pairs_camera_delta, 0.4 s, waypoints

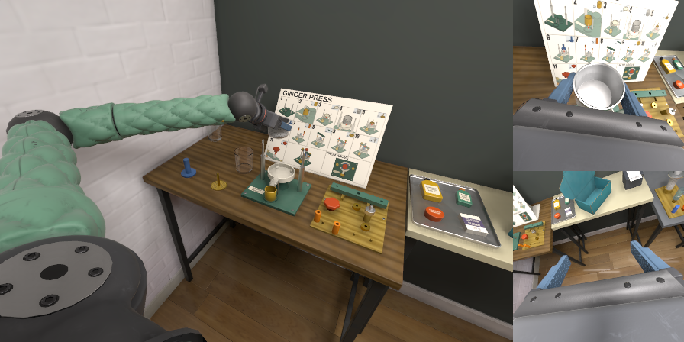R 683 239 -1, 33 13 93, 88 32 -36, 110. L 85 -172 867, 61 9 78, 69 41 -59, 75. Base. Head 41 35. Camera 614, 0 -82 -58

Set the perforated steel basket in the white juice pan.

R: position x=+0 y=+0 z=+1 | L: position x=+15 y=+84 z=+5 rotation rx=-0.2 ry=+0.6 rz=+0.4 grip=-6 | base forward=+0 left=-1 turn_left=+0.0
